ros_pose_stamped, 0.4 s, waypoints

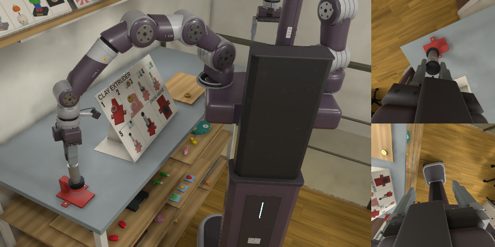R 347 -23 391, 0 0 -100, 0 -100 0, 94. L -228 636 188, -6 8 -99, 84 54 0, 34. Base. Camera -1042 259 909, 82 2 -57, 5 -100 3
right_pose: {position: {x: 0.3475, y: -0.0228, z: 0.3909}, orientation: {x: 1.000, y: 0.000, z: 0.000, w: 0.001}}
right_gripper: {position: 0.0940}
left_pose: {position: {x: -0.2279, y: 0.6364, z: 0.1884}, orientation: {x: -0.480, y: -0.876, z: -0.024, w: 0.045}}
left_gripper: {position: 0.0342}
base: {forward: 0.0000, left: 0.0000, turn_left: 0.000}

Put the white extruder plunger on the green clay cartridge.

right_pose: {position: {x: 0.3477, y: -0.0229, z: 0.3909}, orientation: {x: 1.000, y: 0.000, z: 0.000, w: 0.000}}
left_pose: {position: {x: -0.2282, y: 0.6366, z: 0.1892}, orientation: {x: -0.480, y: -0.876, z: -0.023, w: 0.045}}
left_gripper: {position: 0.0462}
base: {forward: 0.0000, left: 0.0001, turn_left: 0.000}
